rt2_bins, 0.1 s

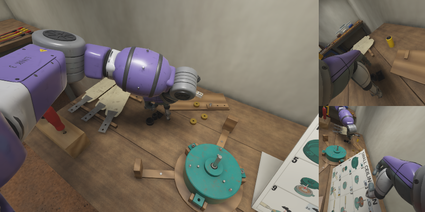R 462 -332 322, 0 0 -100, 61 79 0, 16, tips 17 25 106, 17 69 108, 6 44 74, -10 40 66. L 490 261 42, 1 0 -100, -10 -100 0, 60, tips 15 6 125, 15 -95 126, 6 -44 74, -10 -40 66. Base. Head 32 47. Camera 161 43 490, 58 36 -73, 53 -85 0

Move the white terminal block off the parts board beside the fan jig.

0 128 128 128 128 128 128 212 128 128 128 128 128 128 128 128 128 128 128 128 141 122 129 127 123 127 132 128 125 128 128 131 128 128 128 128 128 128 128 128 128 128 128 128
